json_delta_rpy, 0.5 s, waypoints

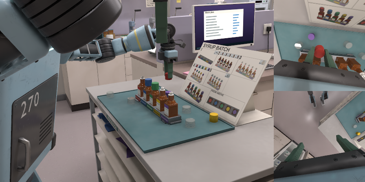R 425 -75 400, 0 0 -100, 0 100 0, 110. L 455 578 139, 1 0 -100, 36 -93 0, 31. Base. Camera 424 -631 457, -10 95 -31, 100 9 -5

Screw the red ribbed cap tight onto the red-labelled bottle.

{"right": {"position": {"x": 0.1, "y": -0.1, "z": 0.1}}, "left": {"position": {"x": -21.6, "y": 2.2, "z": 54.1}, "rotation": {"roll": -0.7, "pitch": 0.3, "yaw": 54.1}, "grip": 0.18}}
